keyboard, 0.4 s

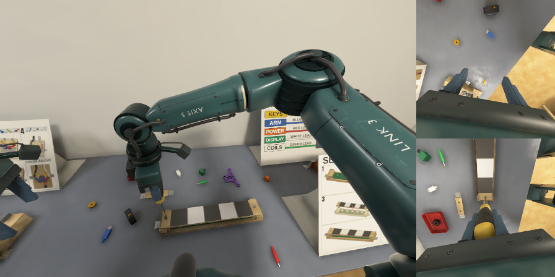R -141 333 232, -3 100 -1, 35 0 -94, 29. L -416 308 158, -1 100 0, 42 0 -91, 76. Base. Head -8 34. Camera 519, 0 56 83, 100 0 0

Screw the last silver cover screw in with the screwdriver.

R> r8 s1 q17 x29
